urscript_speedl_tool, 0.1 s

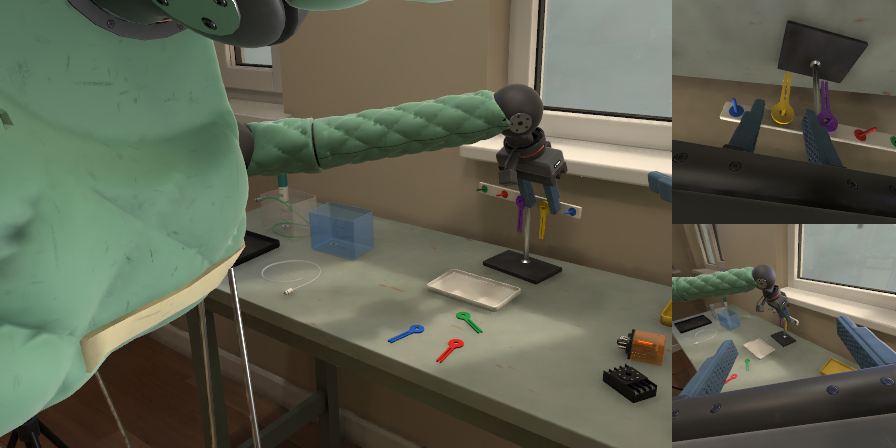R 391 216 689, -7 7 100, 98 -21 8, 110. L 359 420 1172, 34 90 28, -63 0 78, 42. Camera 574, -2 35 94, 100 5 0

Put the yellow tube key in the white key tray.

speedl(in_tool([0.000, 0.000, 0.000, 0.00, 0.00, 0.00]), a=5) # right
rq_move(0) # right
speedl(in_tool([0.002, -0.002, 0.010, 0.00, 0.00, 0.00]), a=5) # left
rq_move(157) # left
